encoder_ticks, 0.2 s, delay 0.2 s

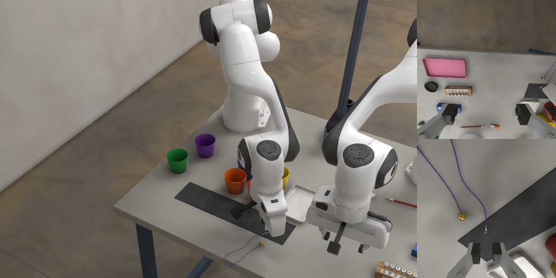R joints 15 36 18 116 -20 31 92, 553 -30 901, 0 0 -100, -70 -72 0, 16. L joints 9 21 2 107 -1 53 11, 680 241 1076, 0 0 -100, 0 -100 0, 80. Camera 1726 478 2197, -68 -41 -61, -49 87 -3
2219,2452,2253,3369,1817,2404,3089,16,2152,2283,2069,3262,2038,2647,2179,80

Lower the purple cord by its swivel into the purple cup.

2240,2504,2229,3349,1800,2371,3102,16,2152,2283,2070,3262,2038,2647,2179,80
